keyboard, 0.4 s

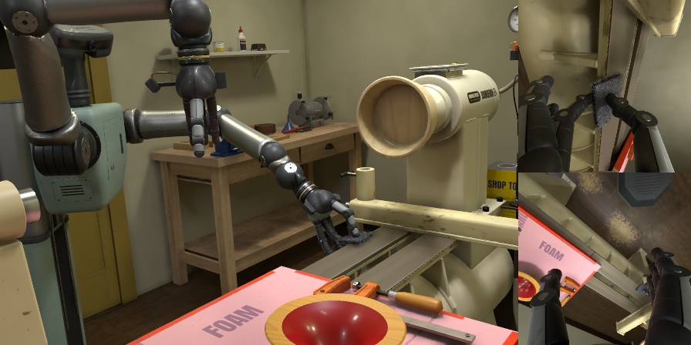R -120 128 952, 0 100 0, -4 0 100, 126, tips 0 -75 145, 23 74 147, 0 74 147, -23 74 147. L 202 419 1186, 60 58 -55, 43 -81 -40, 10, tips 0 10 146, 23 -79 145, 0 -17 151, -23 -79 145. Camera 1329, -1 20 98, 100 7 0

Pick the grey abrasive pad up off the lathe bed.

L> x9 middle 0 6 -4
